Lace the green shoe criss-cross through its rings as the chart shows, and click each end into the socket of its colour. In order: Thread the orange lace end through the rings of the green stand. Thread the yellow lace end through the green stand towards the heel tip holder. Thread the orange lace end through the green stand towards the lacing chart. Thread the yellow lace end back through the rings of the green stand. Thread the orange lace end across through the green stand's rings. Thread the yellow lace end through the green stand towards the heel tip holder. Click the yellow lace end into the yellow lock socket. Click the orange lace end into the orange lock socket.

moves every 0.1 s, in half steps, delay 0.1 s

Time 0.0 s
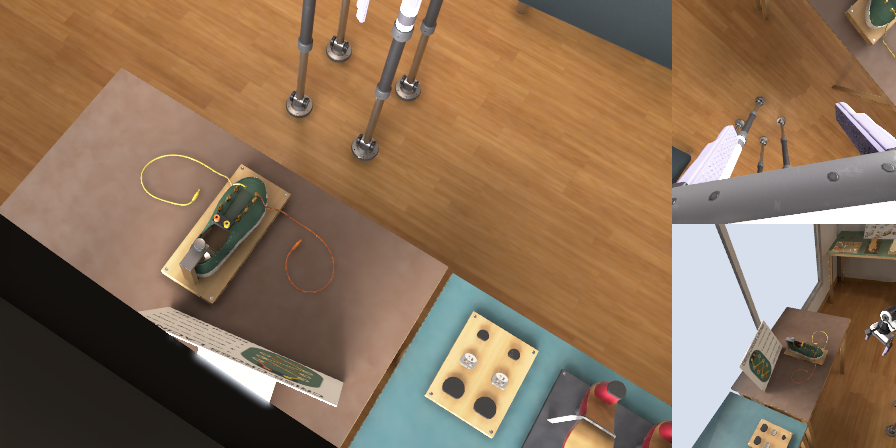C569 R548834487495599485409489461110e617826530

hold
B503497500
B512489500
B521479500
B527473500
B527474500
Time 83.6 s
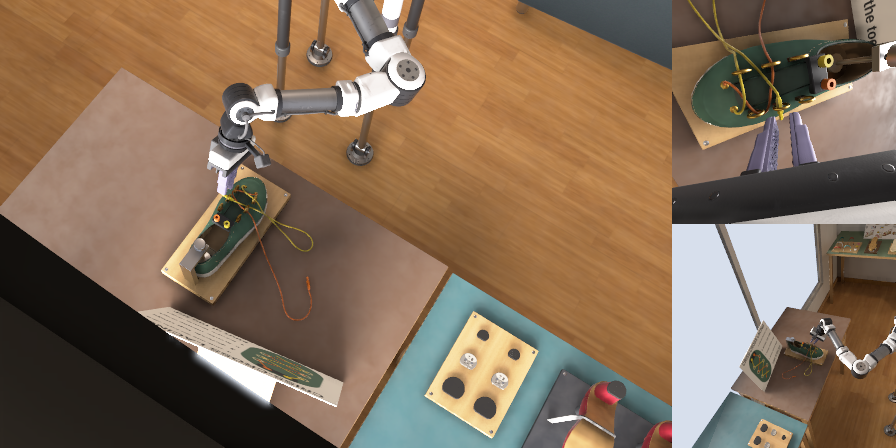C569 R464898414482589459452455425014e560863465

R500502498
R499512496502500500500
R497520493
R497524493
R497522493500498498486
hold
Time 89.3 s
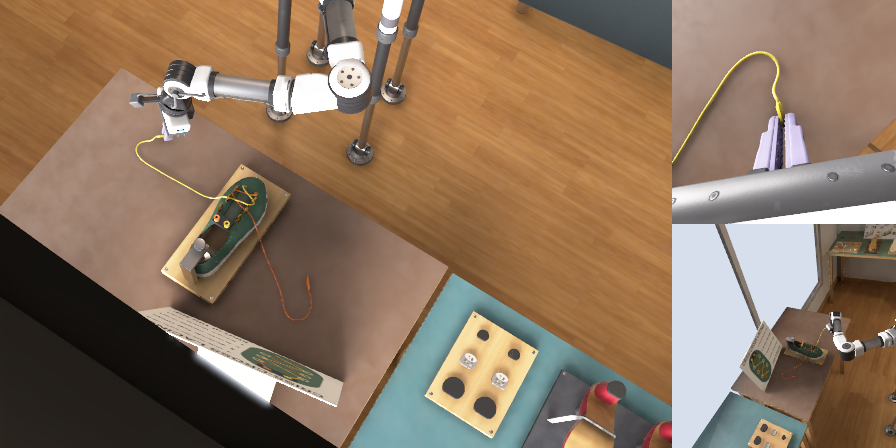C569 R428924459477597493470500595005e532855455

hold
hold
hold
hold
hold
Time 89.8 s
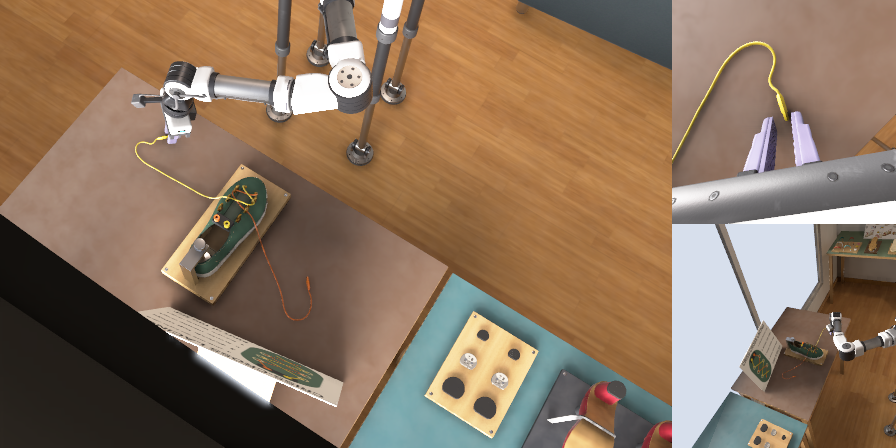C569 R429924459478597493471500596018e532855455

hold
hold
R500490500
R503478496
R513458486498494500500
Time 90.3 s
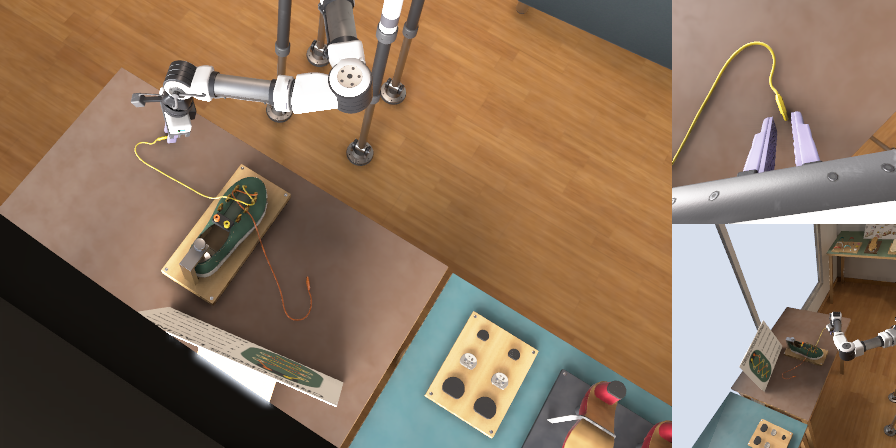C569 R429922459478597493471500596018e532853455

R526440470495486503500
R545428447493478507500
R562428430488472508500
R572428422486468508500
R575428419486464510500
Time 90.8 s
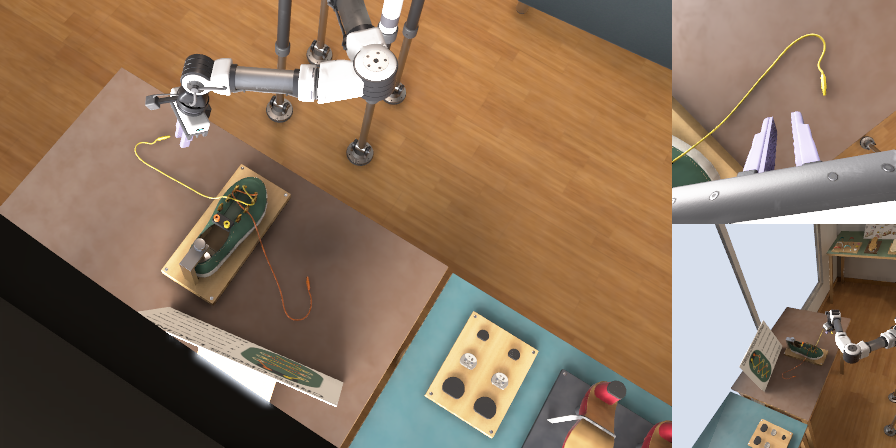C569 R442904444476595479451506587018e547843459

R575430417486464510500
R575430415486466510500
R578438411486464510500
R582450410486464510500
R585468406486464510500
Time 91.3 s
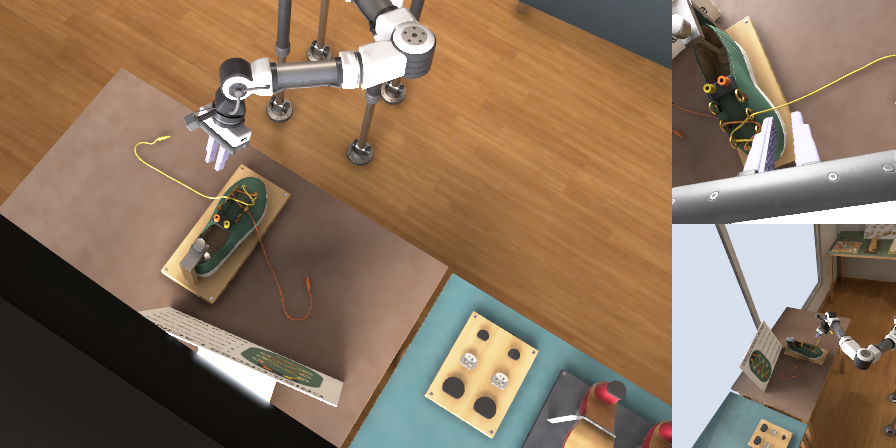C569 R463887420477589459424510564018e564837469

R588486403484464509512
R587502407484466507500
R584512410486466508500
R578532413486466510500
R573548418486466510500
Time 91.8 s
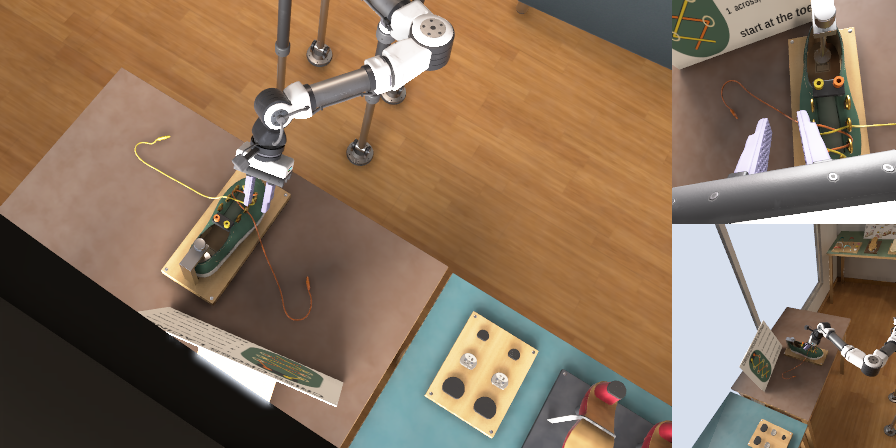C569 R486888395487581442406509534030e573841474

R568558423486468508500
R565560427486470508500
R564562431486470508500
R562562432486470508500
R557562438489472506500
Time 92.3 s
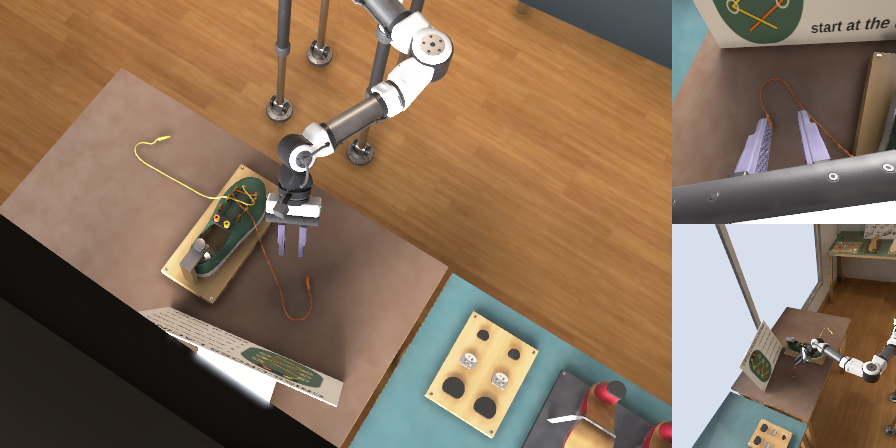C569 R504904374500573431400503504030e573855474

R549562444489476506500
R534560462491484504500
R516554481496492501500
R503538493498496500500
R500522498
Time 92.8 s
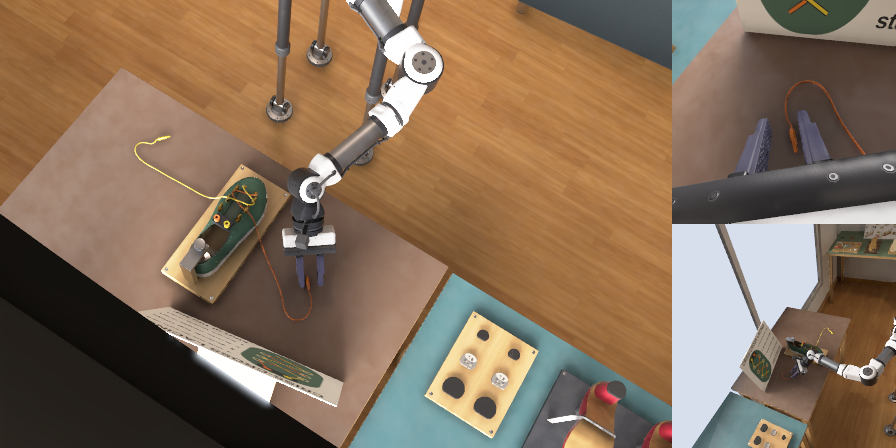C569 R512918365507569428400500490030e571865473

R498512500
hold
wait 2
R500502500500500500486
R498506500502500500500
R496508501
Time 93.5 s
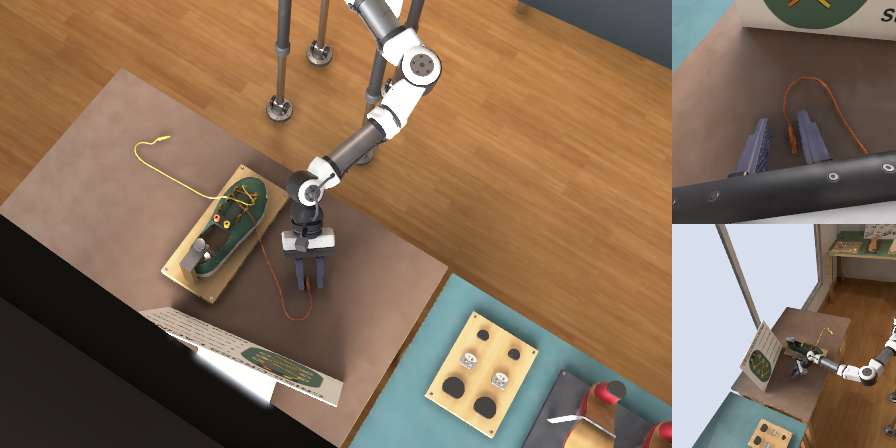C569 R512920365507569428400500490030e570867472

R494510501502500500500
R496510499
R498508498
R498508498
R500508500
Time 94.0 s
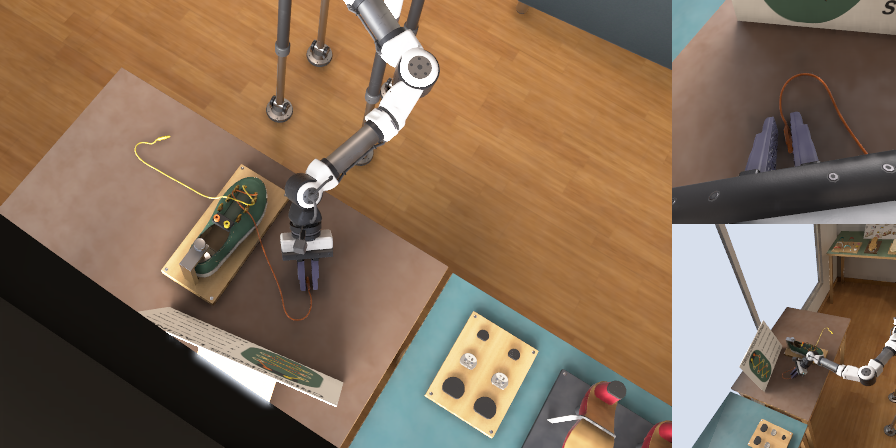C569 R511923365507570428400500490016e569868472

R500508500
R502508500
R500508498
R500508498
R500508498
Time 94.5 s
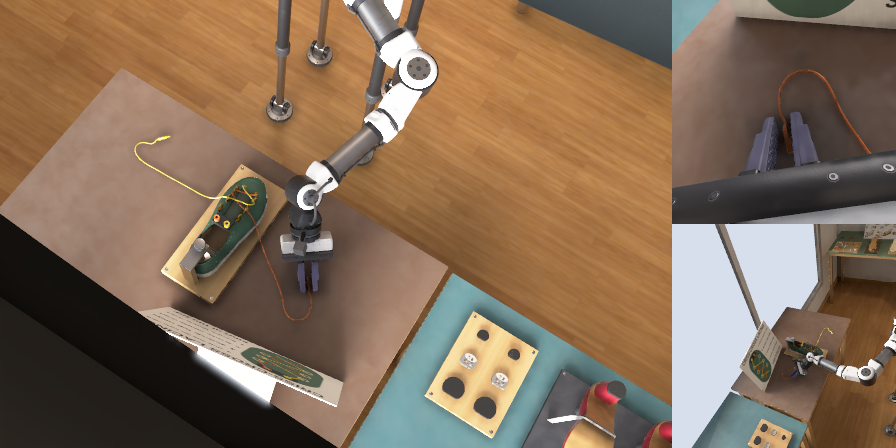C569 R511925365507569428400500490016e569869472

R500500500
hold
hold
hold
hold
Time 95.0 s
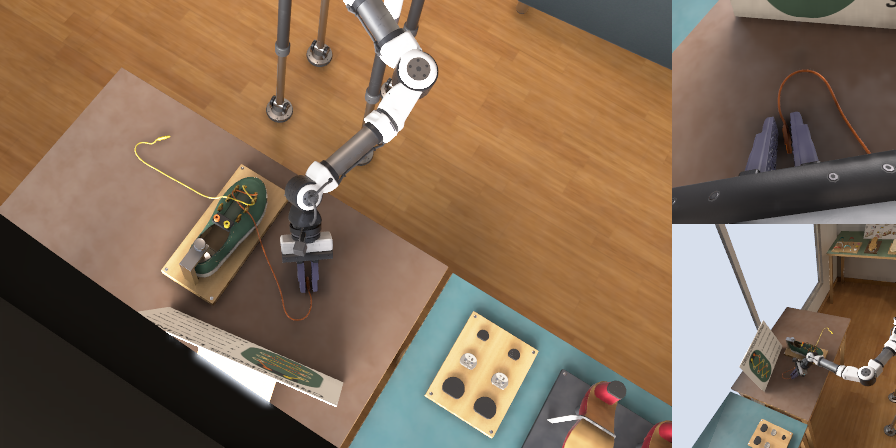C569 R511925365507570428400500490016e569869472

hold
hold
R500500500500500500484
hold
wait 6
R500490502
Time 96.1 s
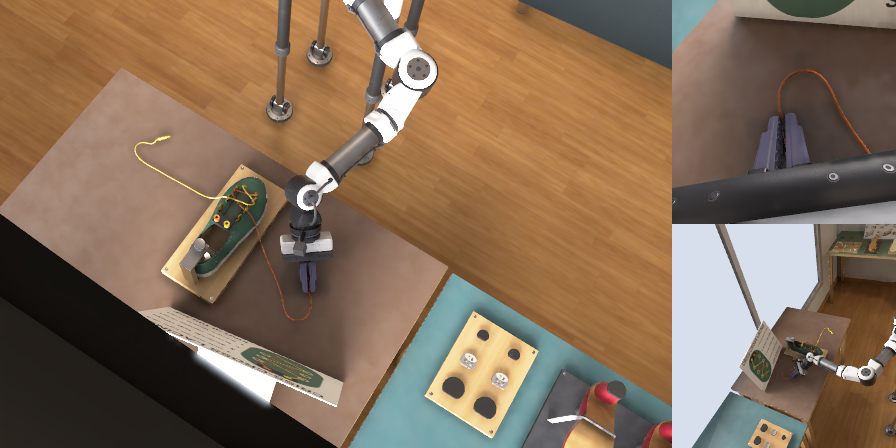C569 R511925365507570428400500490006e569869472

R498478508
R497460518499494504500
R492444531497486507500
R489434549493472513500
R485430566490460519500
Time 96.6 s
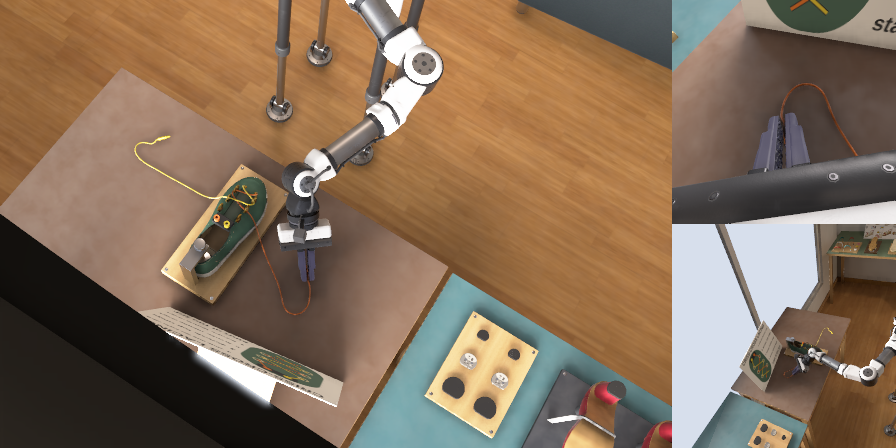C569 R510912372511568428402494479006e572866474

R477430577490450522500
R469432578487446526500
R454442571485444528500e459482468
R441454562487442526500e440452452
R431464554487446524500e427438447
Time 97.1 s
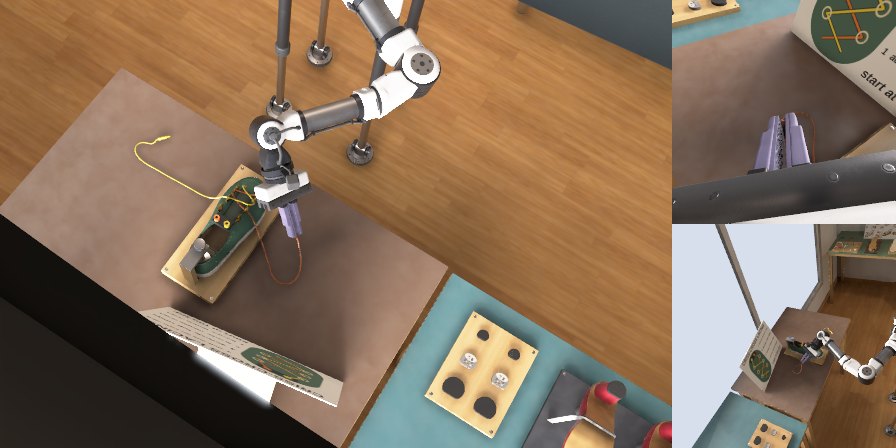C569 R502897390529565429424470442006e569865471

R425474549488452522500e418432450
R425486541493466517500
R426498535496482509500
R434508526
R442514517
